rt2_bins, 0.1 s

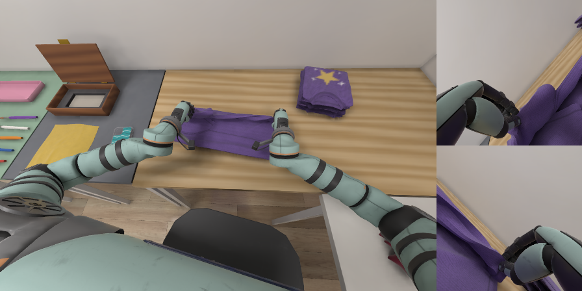R 561 -75 37, 60 1 -80, 80 2 60, 0, tips 14 37 102, 17 49 105, 5 49 105. L 488 232 76, 55 1 -84, -84 -2 -55, 0, tips 15 -37 103, 19 -48 105, 6 -44 103. Base. Head 15 52. Camera 146 20 536, 45 16 -88, 25 -97 -4

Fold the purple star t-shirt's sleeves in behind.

0 127 128 127 128 126 128 255 128 128 128 128 128 128 128 128 128 124 128 123 128 126 128 255 128 128 128 128 128 128 128 128 128 128 128 128 128 128
